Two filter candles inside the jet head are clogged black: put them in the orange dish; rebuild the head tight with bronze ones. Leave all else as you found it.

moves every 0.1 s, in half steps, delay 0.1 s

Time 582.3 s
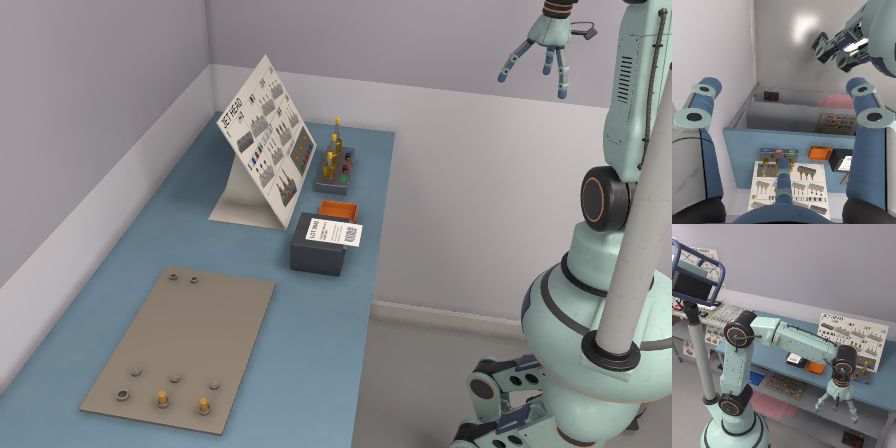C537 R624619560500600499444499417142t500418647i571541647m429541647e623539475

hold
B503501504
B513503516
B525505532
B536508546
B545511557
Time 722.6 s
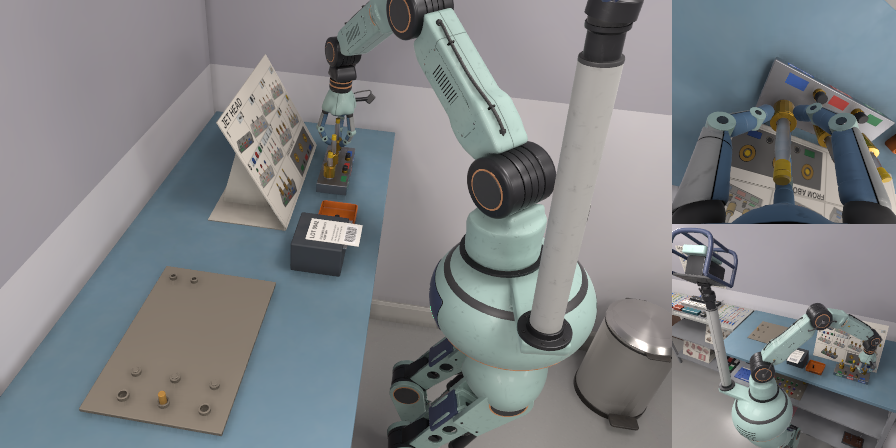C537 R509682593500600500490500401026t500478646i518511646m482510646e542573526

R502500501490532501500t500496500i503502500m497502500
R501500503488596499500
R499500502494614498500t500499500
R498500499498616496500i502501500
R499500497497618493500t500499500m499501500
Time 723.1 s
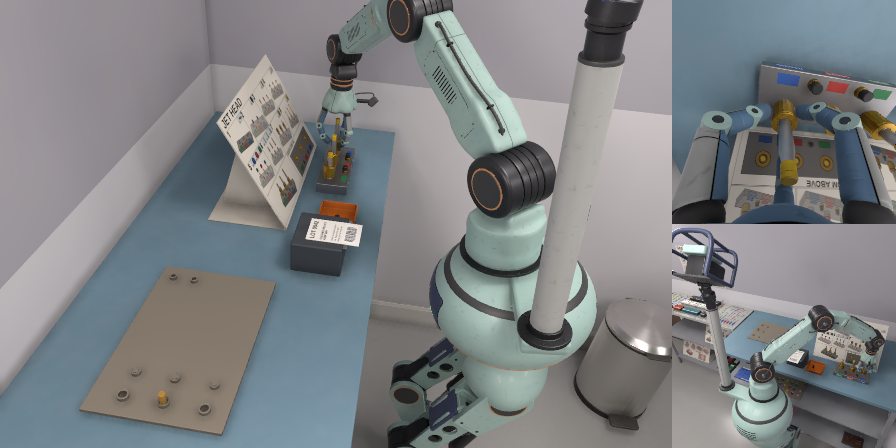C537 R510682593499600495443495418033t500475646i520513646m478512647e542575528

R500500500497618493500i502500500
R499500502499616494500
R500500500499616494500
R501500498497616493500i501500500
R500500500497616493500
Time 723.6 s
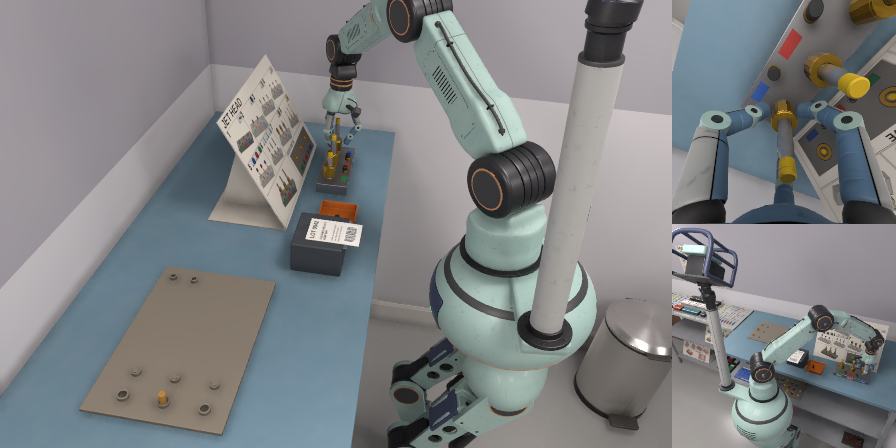C537 R510682593499600495401500516036t500474646i522513646m478513647e542575528

R499500502499616494500
R500500500499616494500
R500500500499616494500
R500500500499618494500
R500500500499616494500
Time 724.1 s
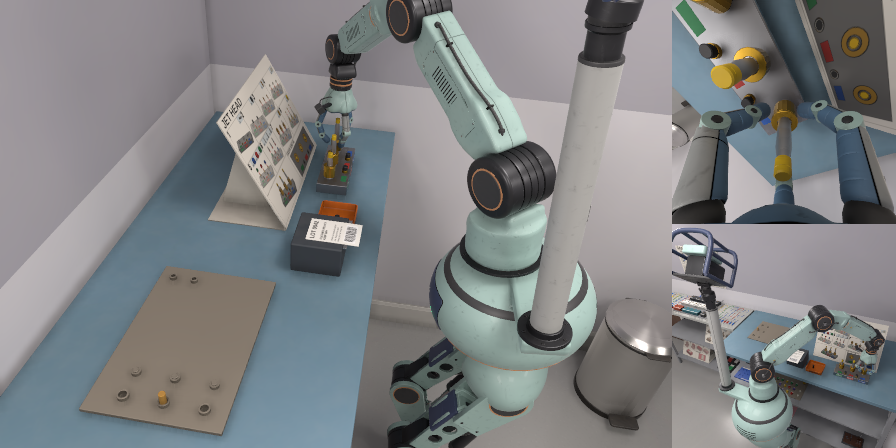C537 R509682593500600495471505596036t500474646i523513646m478513647e542575528

R500500500499618494500
R500500500498614496500
R500500500499616494500
R500500500499616494500
R500502500499616494500
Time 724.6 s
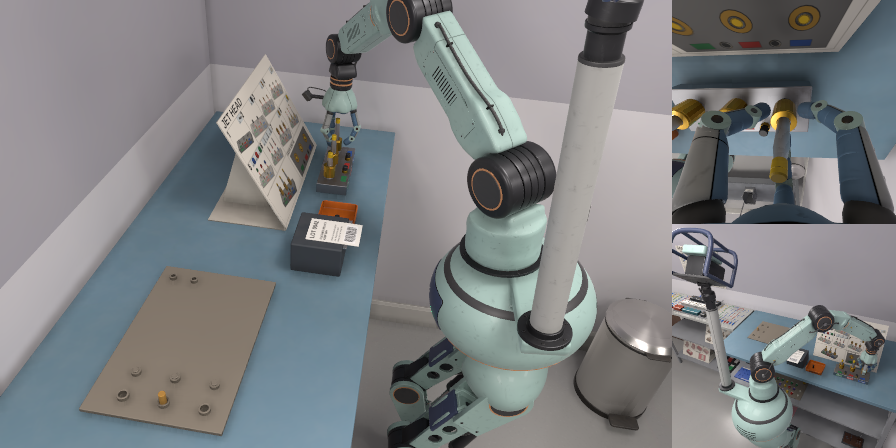C537 R509682593499600494573504568036t500474646i523513646m478513647e542576529

R500500500499616494500
R500500500499614494500
R500500500499616494500
R501500498502616494500t500504500i496498500m504497500
R501500498508618496500
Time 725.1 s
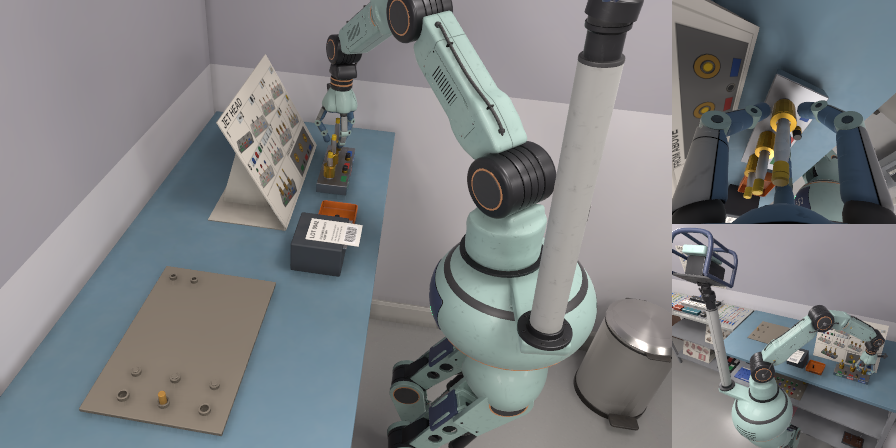C537 R509682593499600495594499465036t500474646i523513646m478513647e542575528

R498498499509592497500t500504500i496498500m504497500
R498498499504542498500t500504500i496498500m505497500
Rt500499500i496498500m501500500
R500502500500500500500t500501500i499500500m501499500
Rt500505498i494497497m507496496
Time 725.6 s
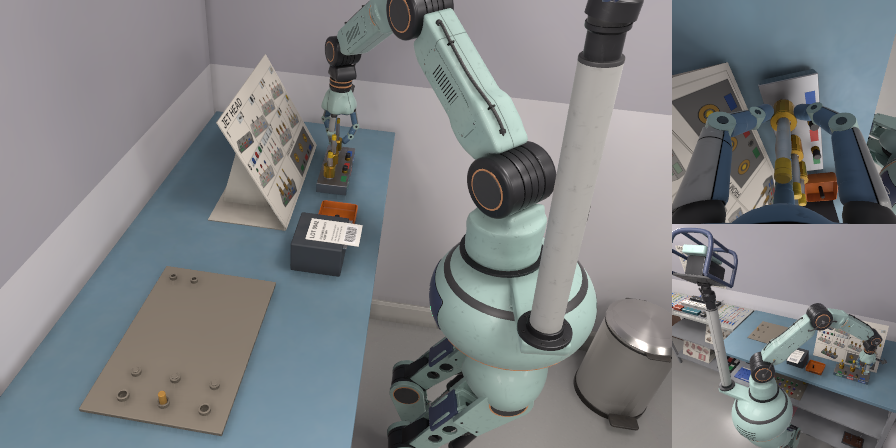C537 R509682593500600500563500423028t500477647i518511647m481511647e542573526

R500500500500500500500t500510496i488493494m514492493
R500500500500474500500
R500500500500426500500m512493495
R500498500500394500500
R500498500501384498500t500509496i489493494m513494494
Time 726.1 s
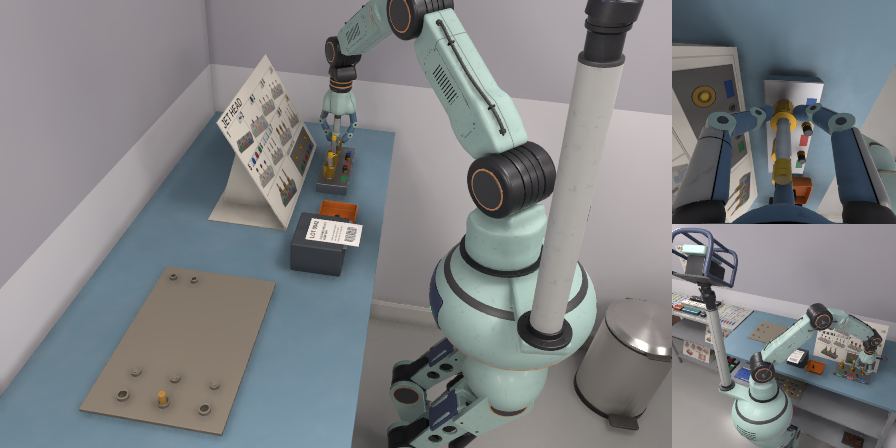C537 R509682593500600500587500450025t500479646i517510646m482510646e542573526

R500500500501382498500t500510496i487492493m514493493
R500500500500384500500t500512495i486491492m516492492
R500500500500384500500i485491492m517491491
R500498500500382500500
R501498498500384500500
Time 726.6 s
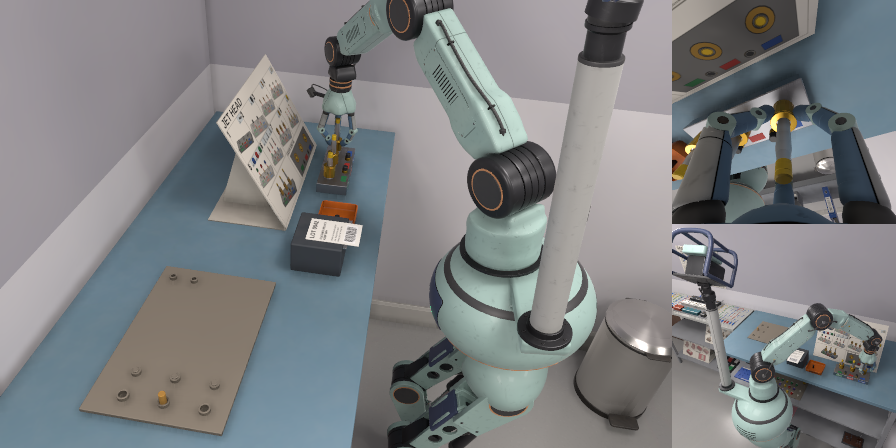C537 R509682593500600500583500556024t500479646i517510646m483510646e542573527

R501500498500384500500
R501500498500384500500
R501498498500382500500
R501498498501384498500
R501498498501384498500
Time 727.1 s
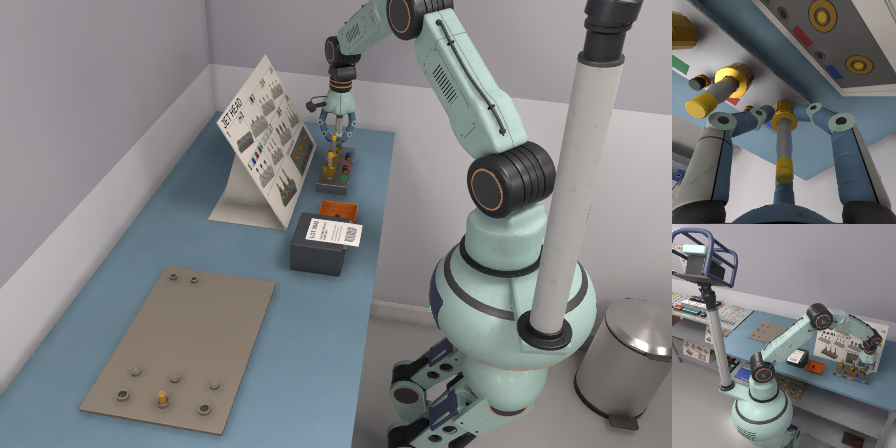C537 R509682593500600500497500600024t500480646i518510646m483510646e542573526

R501498498500384500500
R500498500500384500500
R501498498500384500500
R501496498501382498500
R501496498501384498500
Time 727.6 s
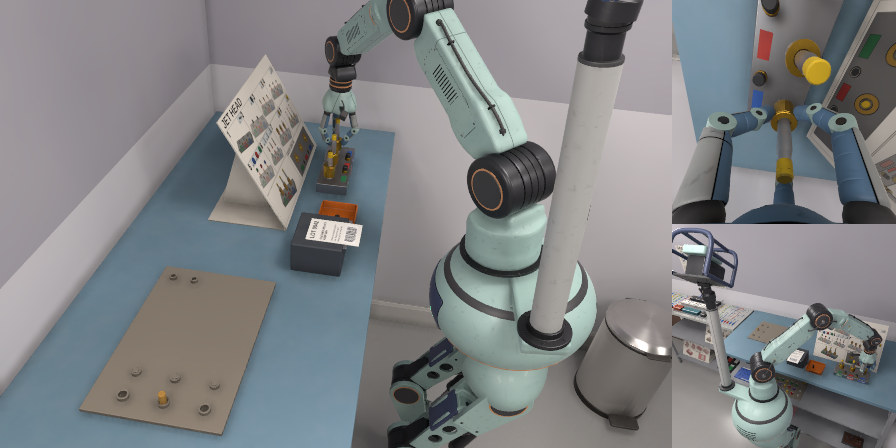C537 R509682593500600500405500531024t500480646i517511646m483510647e542573526

R501496498500384500500
R500496500500384500500
R500496500501382498500
R501496498503382499500
R501494498500384500500
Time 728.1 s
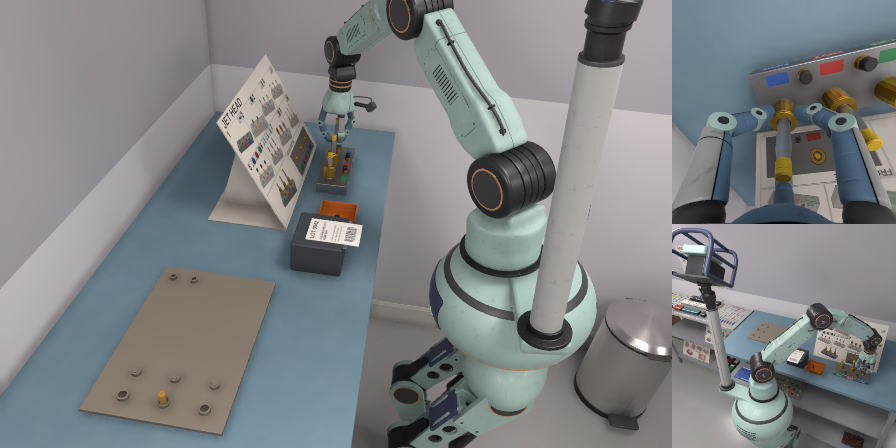C537 R509682593500600500423500437024t500480646i517511646m482510647e542573526

R502496501500384500500
R502500501501384498500
R500500500501412498500
R498498499500456500500
hold
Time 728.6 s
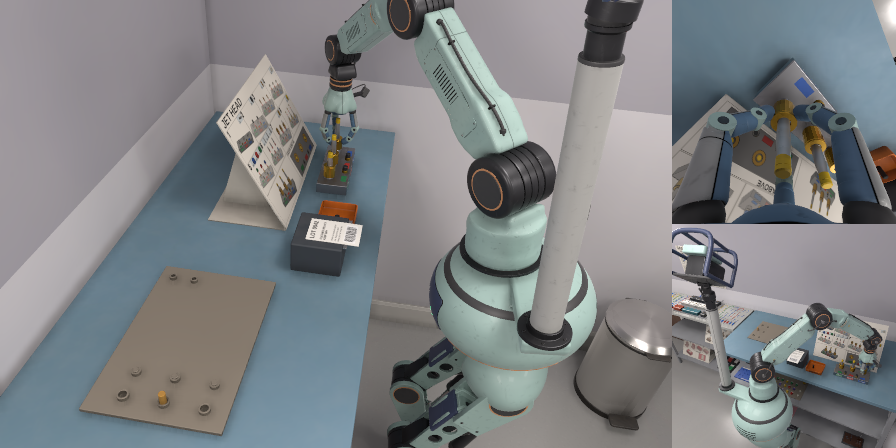C537 R509681593500600500518500402024t500480646i518510646m483510646e542573526

Rt500510496i487492493m514493493
Rt500508497i489494495m512495495
R500486500
R500464500
R500442500m512494494
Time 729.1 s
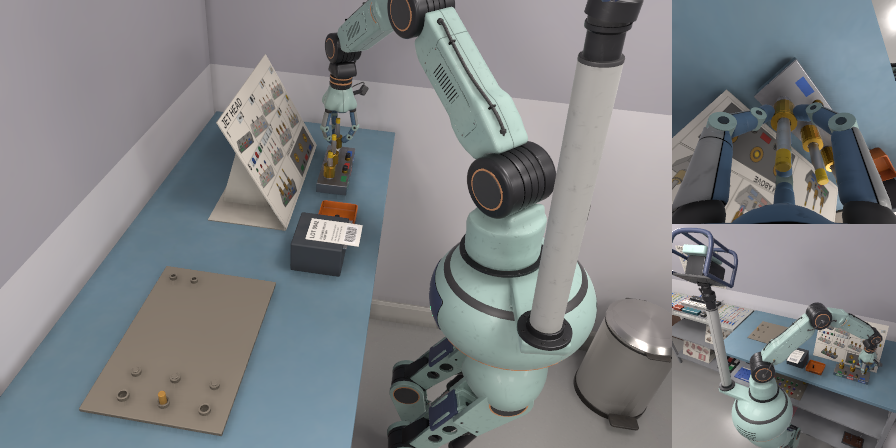C537 R509679593500600500520500402025t500479646i518510646m483511647e542572526

R500426500t500509496i488493494m512493494
R500422500t500510496i486492493m514492493
R501428498t500511495i485492492m516491492
R501440503500502500500t500512494i484491491m516491491
R501456506500506500500
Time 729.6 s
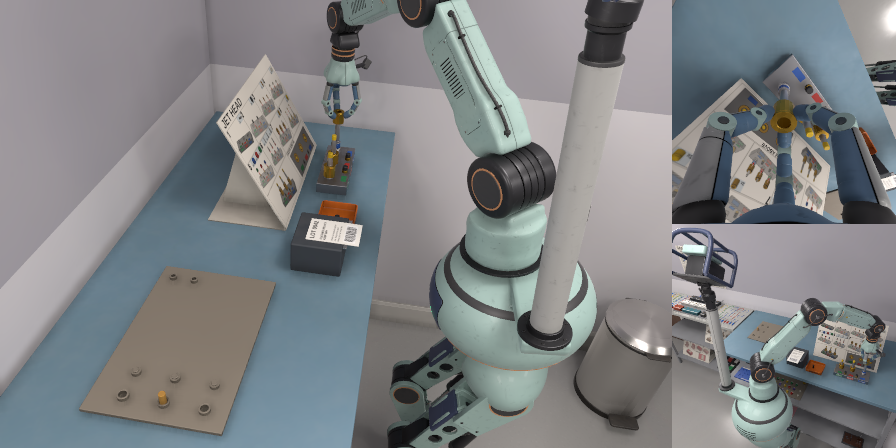C537 R510659593500600500519500402024t500479646i518510646m483510647e545565521

R504480522500524500500t500512495
R509506547500550500500
R511522555497558501500
R508524546499546502500
R508526539500540500500
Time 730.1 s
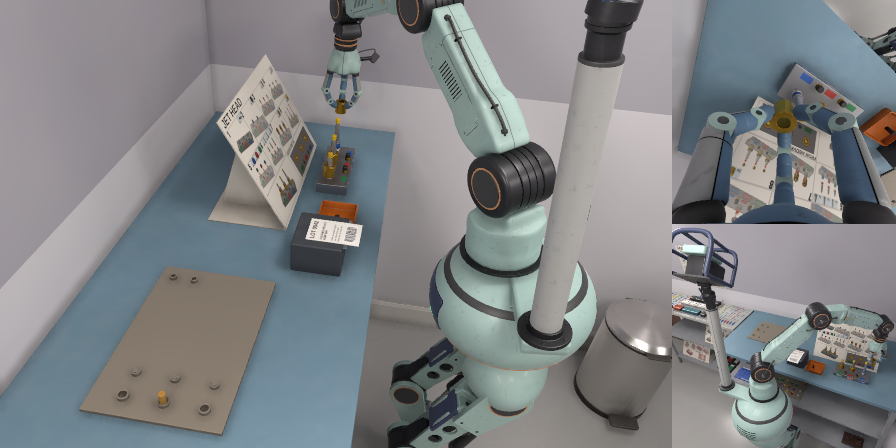C537 R511658602500600499484499401024t500479646i518510646m483510646e546570526

R508536539500544500500
R508558542500546500500
R509582544500546500500
R508596539502538501500
R505598525502526501500
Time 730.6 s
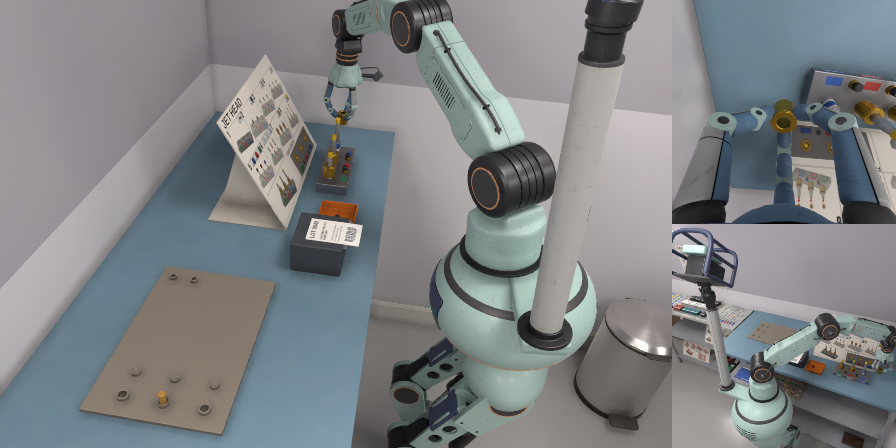C537 R514674614500600499445499416024t500479646i518510646m483510646e545583536

R502580511503514499500i484492492
R499554504
R500532500
R500522500
R500512500
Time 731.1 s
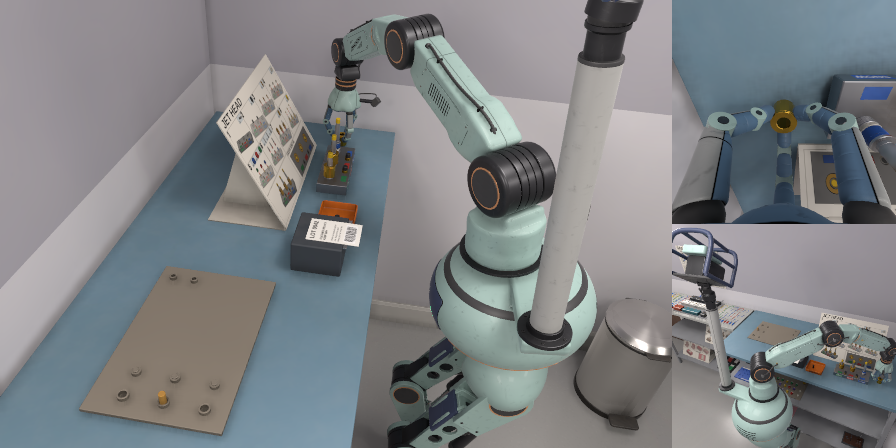C537 R514691616500600500438500422024t500479646i517510646m483510646e544594542

R500504500
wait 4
R500502500
hold
hold
Rt500506497i492496496m508495496
Rt500501500i499500500m501500500
Rt500498500i502501500m498501500
Rt500496500i503502500m497502500
R500504500t500492500i507504500m492504500
R500502500t500491500i507504500m492504500
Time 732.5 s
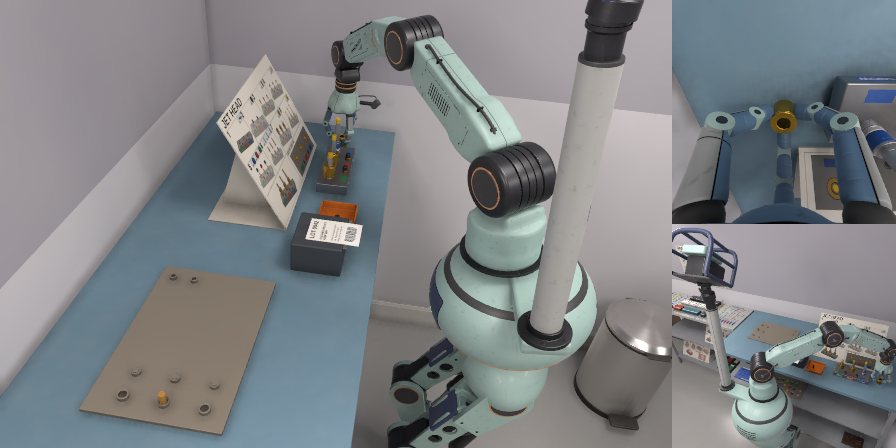C537 R514692616500600501438501422029t500477646i519511646m481512647e544595542

Rt500495500m494503500
Rm498501500
hold
hold
R500478500t500504500i496498500m504498500
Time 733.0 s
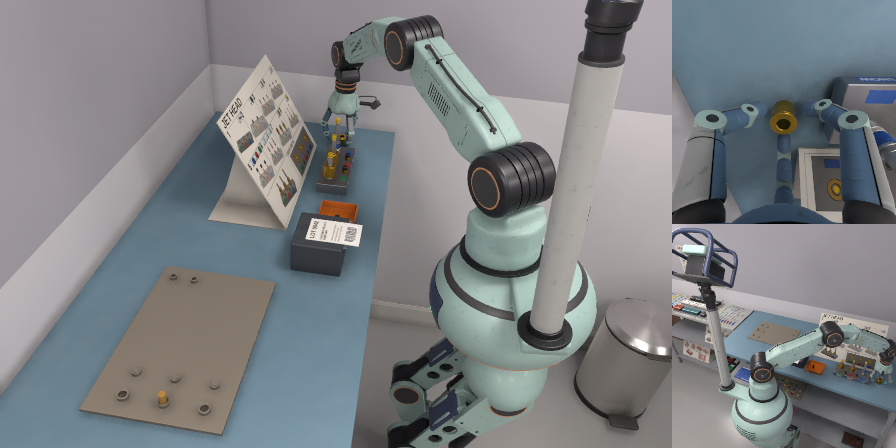C537 R514692616500600501438501422044t500470646i526515646m474515647e544595542

R500450500
R500422500t500500501i499500500m501499500
R501406498t500504499i495497498m506496498
R501398496t500500501i500499500m501499500
R498398489t500505498i494496498m507496497
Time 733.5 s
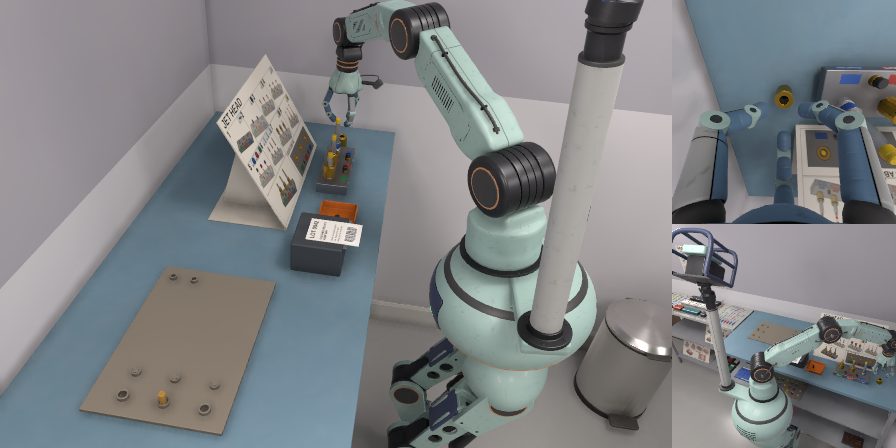C537 R514677616500600501438501422038t500472647i523514646m477513646e545588539

R492412466t500509497i489494496m511494495
R488434442t500500501i501501501m498501501
R484472422t500497501
R483504414
R485520428t500498500
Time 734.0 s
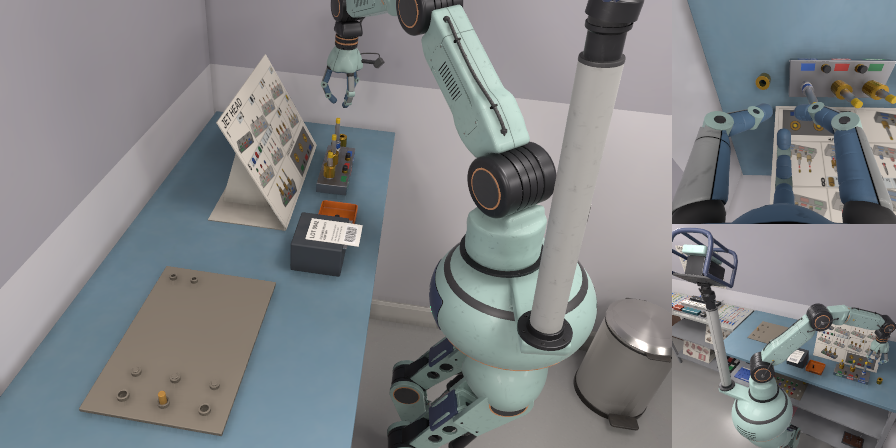C537 R511658602500600501438501422032t500475646i520512646m480511646e546571527

R491520453497500501500
R496512478
hold
hold
hold
hold
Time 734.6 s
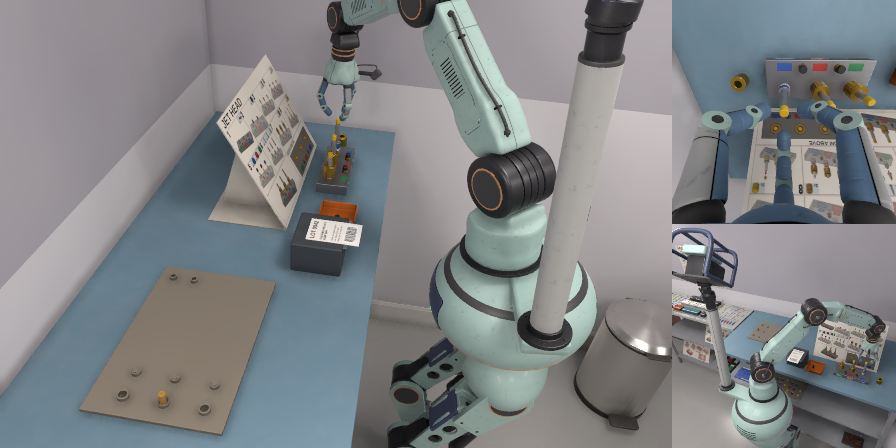C537 R510661593500600500438500422035t500474646i522513646m478513647e545565521

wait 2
R500522500
R498548499
R498570499
R500580500
R500572500
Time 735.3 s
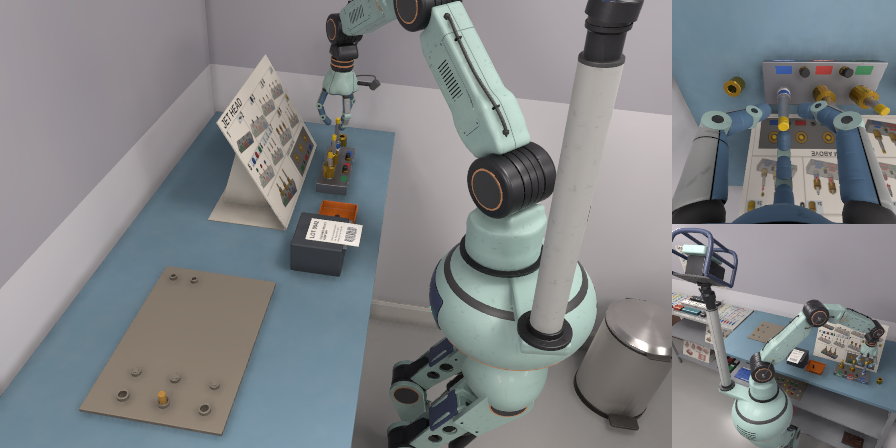C537 R509670593500600500438500422035t500474646i522513646m478513647e544569523

R500552500
R500534500
R500522500
hold
R500502500
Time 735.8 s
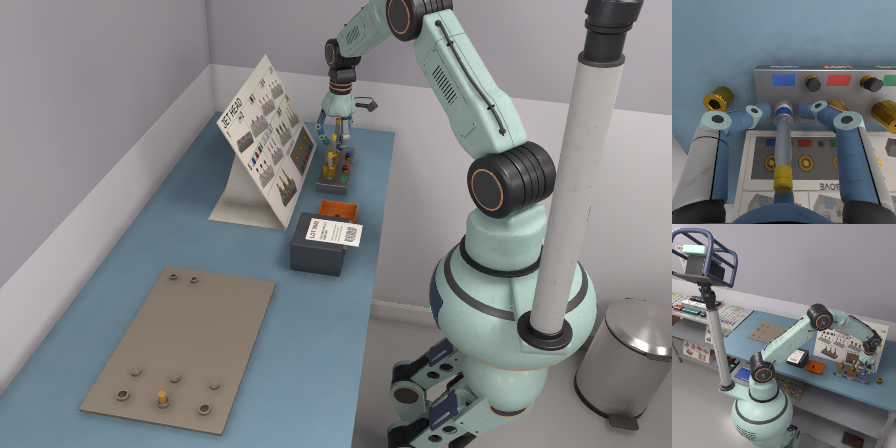C537 R509684593500600500438500422035t500474646i522513646m478513647e541574527

hold
hold
Rt500504500i496498500m505498500
hold
Rt500504500i496498500m505497500
Rt500504500i496497500m505497500
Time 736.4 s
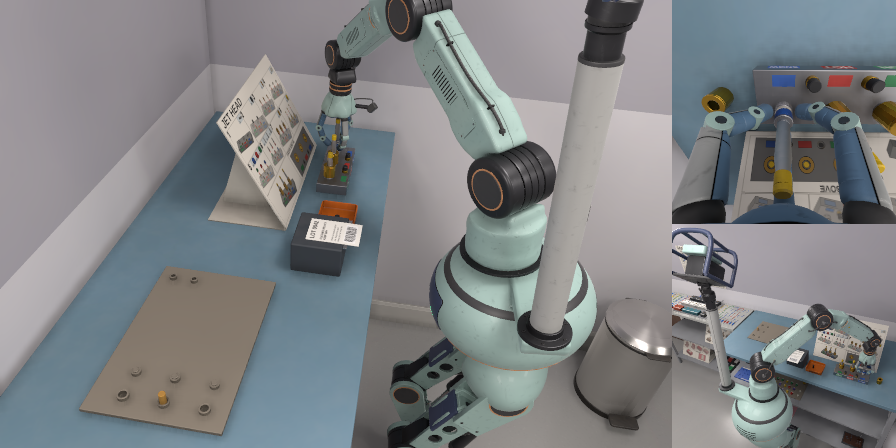C537 R509684593500600500438500422028t500478646i519511646m481511647e541574527

Rt500504500i496497500m505497500
Rt500504500i496497500m505497500
Rt500504500i496498500m501499499
Rt500499500i499500500m502499499
Rt500503499i495498498m506496497
Rt500506497i491495495m510494495
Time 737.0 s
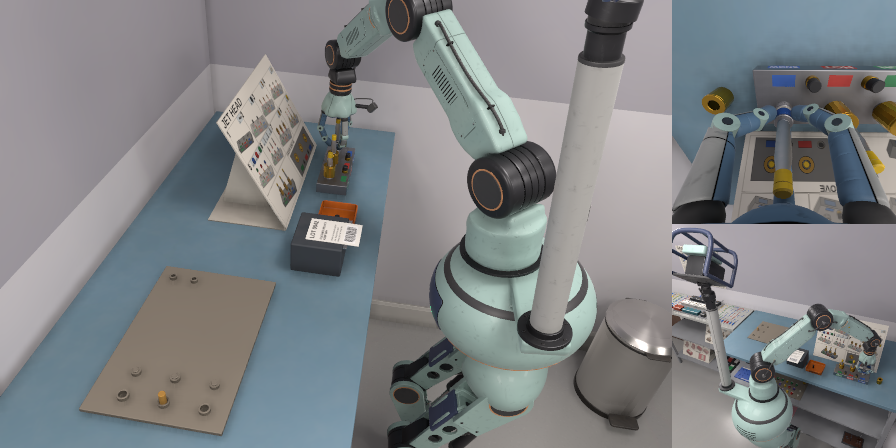C537 R509684593500600500438500422020t500482647i515509647m485509647e541574527

Ri492495496m509495496
Ri493496496
hold
hold
R500490500i494495497
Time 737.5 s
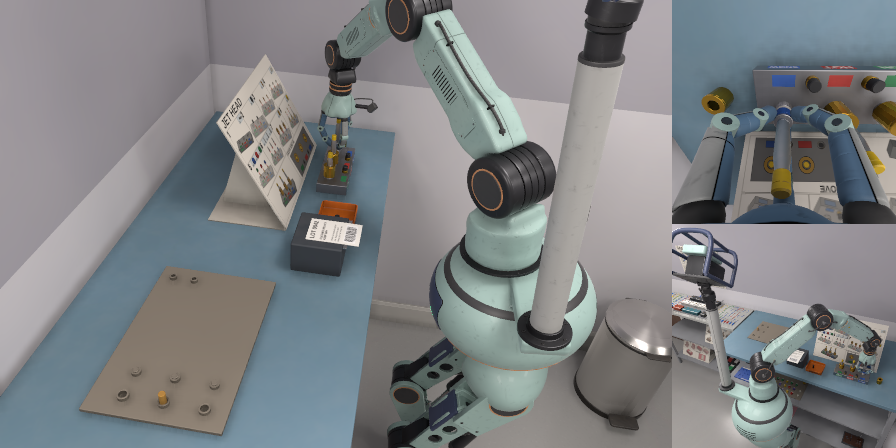C537 R509684593500600500438500422017t500482646i514509646m487508646e541574527

R500480500
R500478500
R501480498
R500488500t500507497i492495496m507495496
Ri491494495m508494495
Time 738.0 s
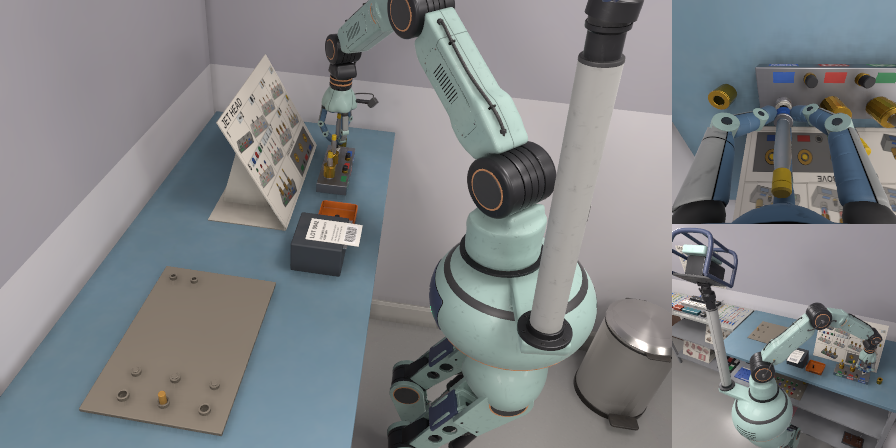C537 R509680593500600500438500422017t500482646i515508646m487508646e542572526

Rt500508496i490494494m509493495
hold
Rt500509496i490494495m509494495
hold
hold
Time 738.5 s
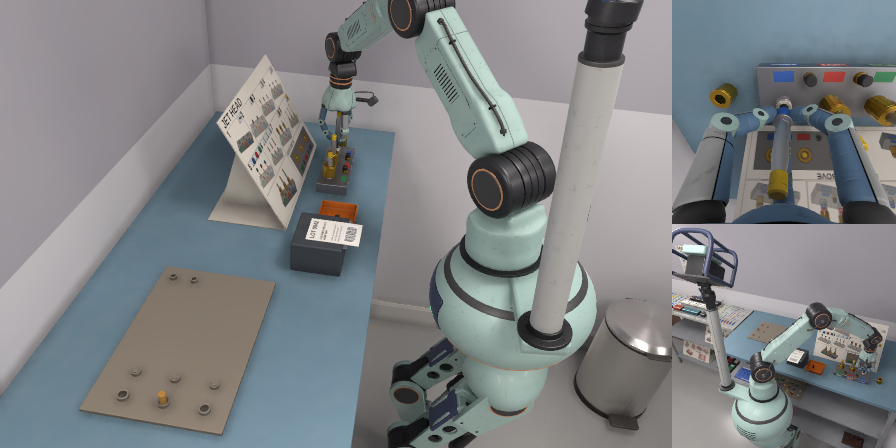C537 R509679593500600500438500422017t500482646i514508646m487507646e542572526

R514494507
R531490518
R549502528
R559516534i492493495
R549516530
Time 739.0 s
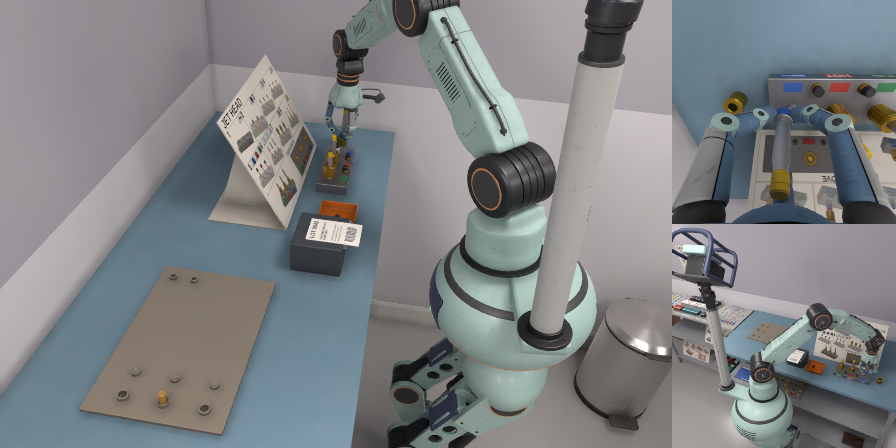C537 R516679596500600500438500422017t500482646i514508646m487507646e545572527

R534512520
R536518522501500498500
R549528528
R556540532
R552550530
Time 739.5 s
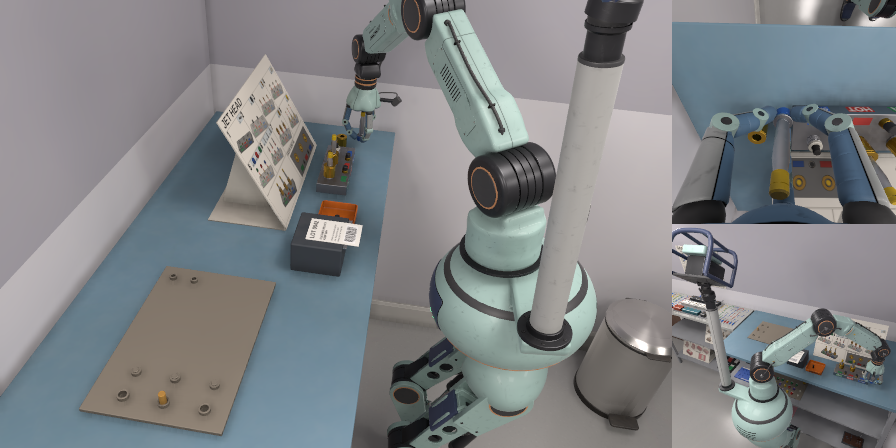C537 R528684604500600500438500422017t500482646i514508646m487507646e550576533

R531544518
R512532508
R502520501
R498516499
R498508499
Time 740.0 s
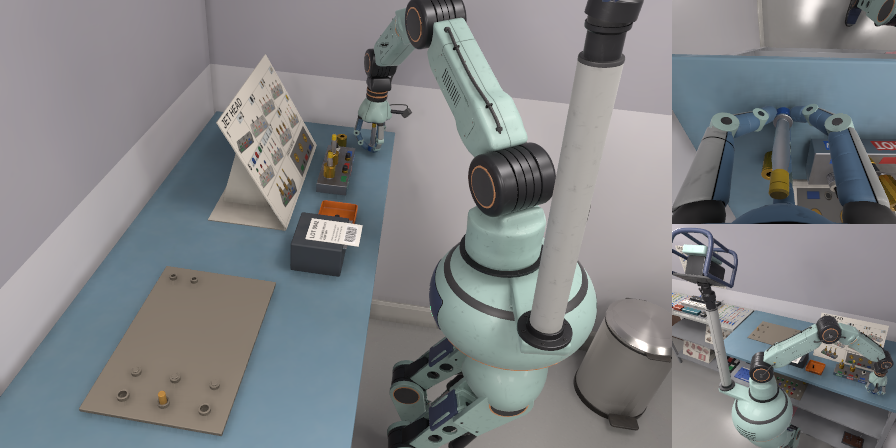C537 R536695608500600500438500422017t500482646i514508646m487507646e553582539

hold
hold
hold
R500500500t500507497i494494497m507496497
Rt500502499i498498499m502499499
Rt500499500i501501500m499500500
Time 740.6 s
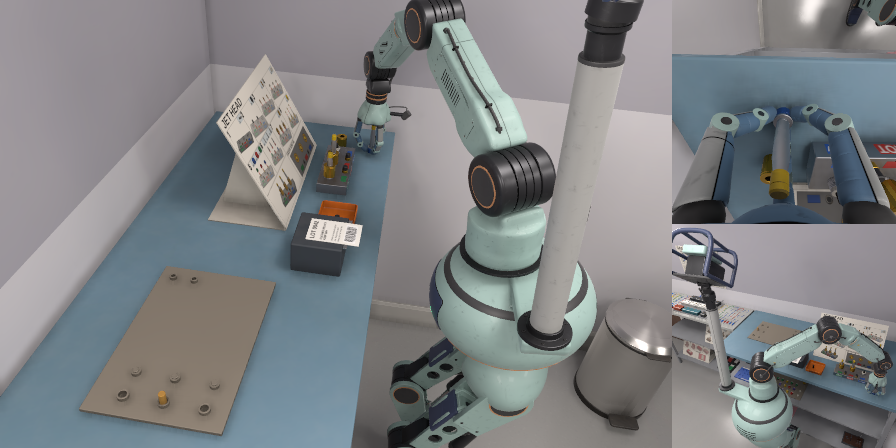C537 R535696608500600500438500422017t500482646i515508646m487507646e552583539

Rt500497500i502502500m497501500
Rt500495500i504502500m496502500
Rt500492500i507504500m491505500
Rt500495500i506503500m493505500
hold
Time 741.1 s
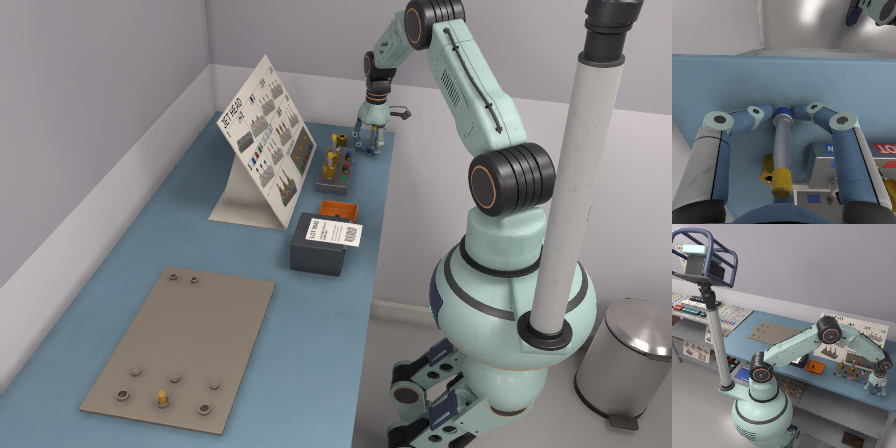C537 R535696608500600500438500422031t500475646i520511646m481511646e552583539

hold
Ri500501500
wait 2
R500480500
R500458500
R501442498
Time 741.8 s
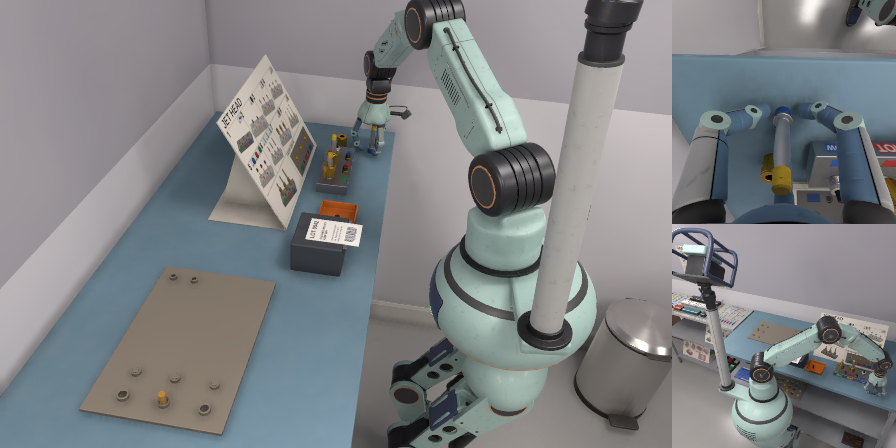C537 R535694608500600500438500422036t500474646i522513646m478513646e553582539

R501434498
R500430500
R500434500t500504500i497498500m504497500
R500450500
R497466498t500504500i497498500
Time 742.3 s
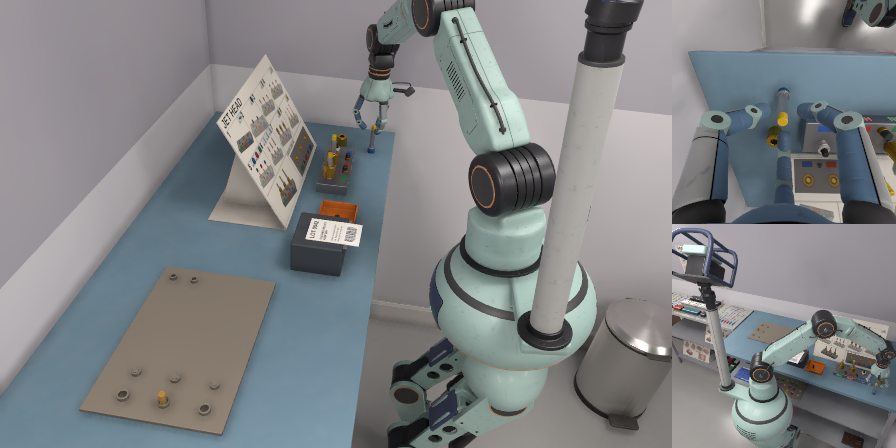C537 R535676608500600500438500422035t500474646i522513646m478513646e554573533

R479476488t500501500
R458484477t500504499i494497498m506497498
R437498465t500501500i499499500m502499500
R423514456t500504499i495497498m506497498
R421526452t500500501i500500501m501500500
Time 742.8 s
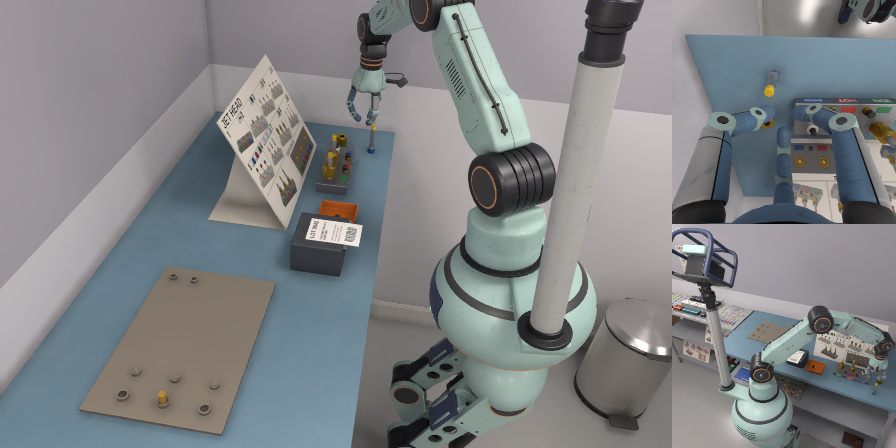C537 R527671603500600500438500422022t500480646i516510645m484509646e551570529

R428528457i501501501m498501501
R443522467
R464514478
R483508489
R495502497
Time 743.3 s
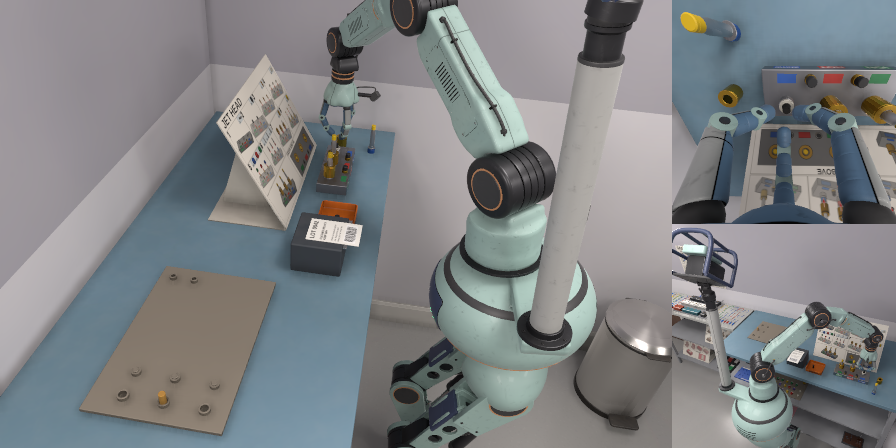C537 R510677593501600500438501422024t500480647i517510646m483510647e543571525

hold
hold
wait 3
R500518500
R500534500
R499534502
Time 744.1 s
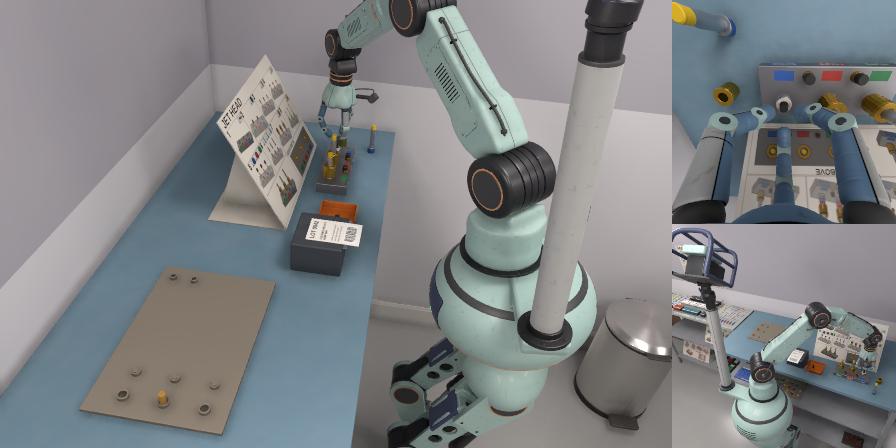C537 R509677593500600500438500422024t500480647i517510646m483510647e542572525

R500524500
R500512500
R500504500
hold
hold
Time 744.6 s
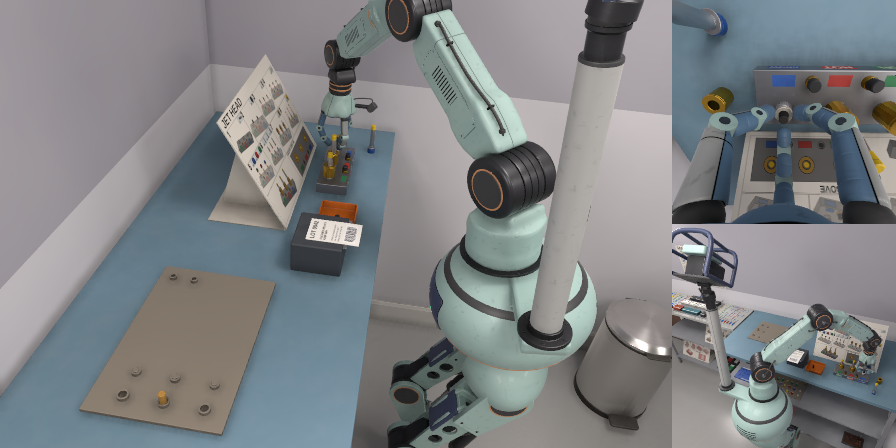C537 R509684593500600500438500422024t500480647i517510646m483510647e541574527

Rt500505500i496498500m504498500
hold
Rt500505500i496497500m505497500
Rt500505500i496497500m505497500
Rt500505500i496497500m505497500
Rt500505500i496498500m505497500
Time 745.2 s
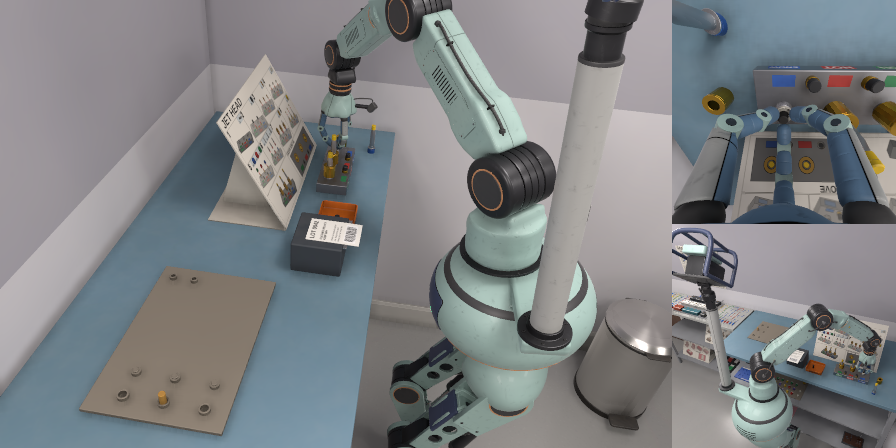C537 R509684593500600500438500422013t500486647i513508647m487507647e541574527

Rt500501500i495497500m501499500
Rt500503498i496498498m505497497
Rt500506496i493496495m508495494
Rt500506497i495497496m507496496
Rt500504498i496498497m505498497
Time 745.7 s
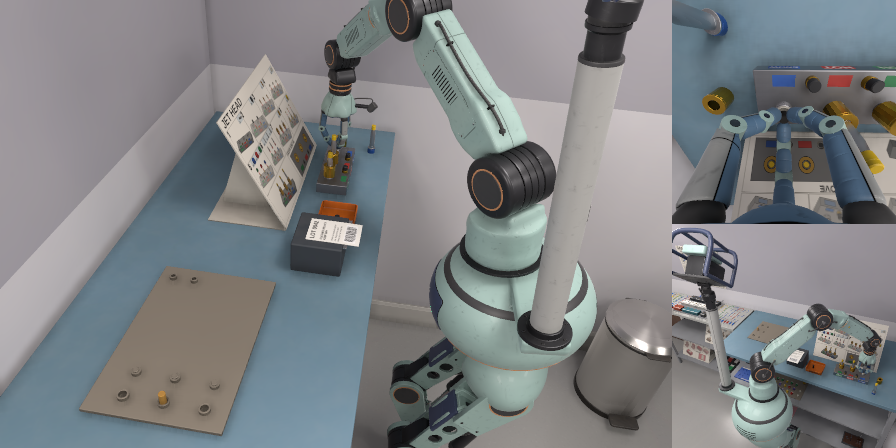C537 R509684593500600500438500422008t500488647i511506647m489506647e541574527

R500498500
R500488500
R500478500i495497497m505497497
R500476500
R500478500t500504498i494497497
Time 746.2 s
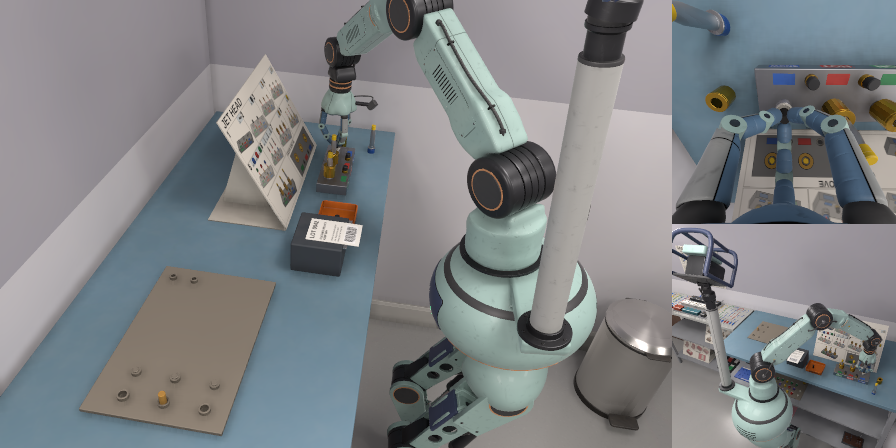C537 R509681593500600500438500422008t500488646i511506646m490506646e542573526

R500486500m505496497
hold
hold
hold
R517494489
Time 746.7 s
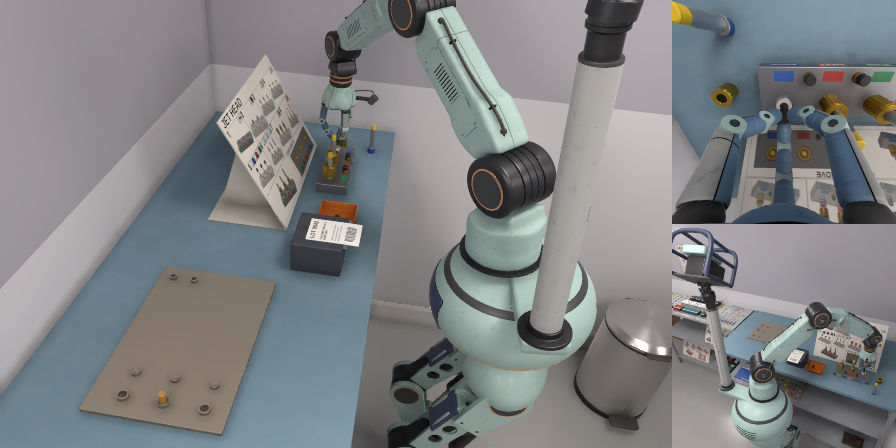C537 R509678593500600500438500422008t500488646i511506646m490506646e542572525

R534488474t500505498
R547490466m506496497
R550496464i493497497
R544498467
R534500467
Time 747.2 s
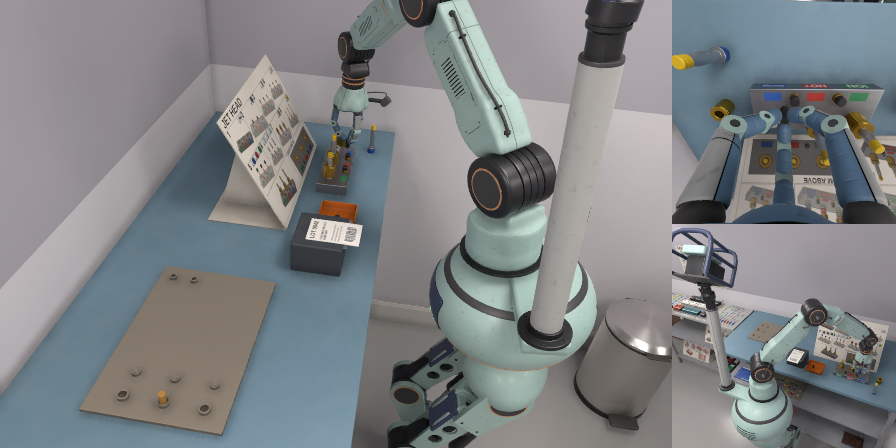C537 R519677586500600500438500422008t500489646i511506646m490506646e547564520

R531500446i493496497
R528500418
R510500401
R492502394
R476502395
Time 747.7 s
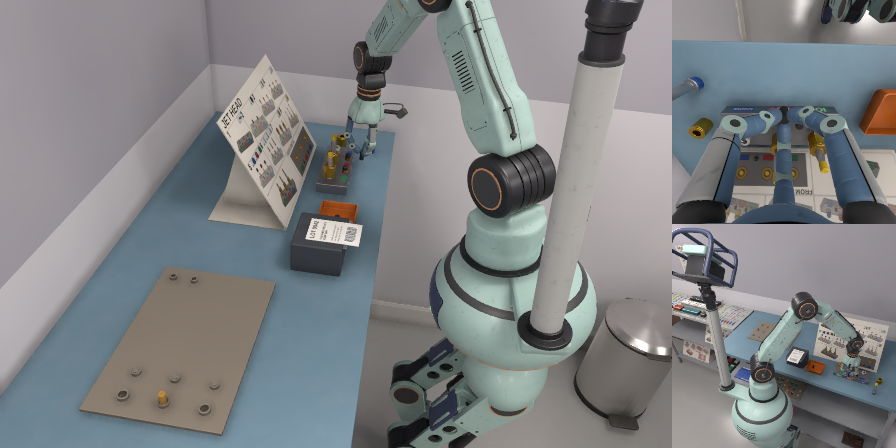C537 R526677568500600501438500422008t500489646i511506646m490506646e550554509

R465500397
R460500397
R460502397
R462506398
R464510406
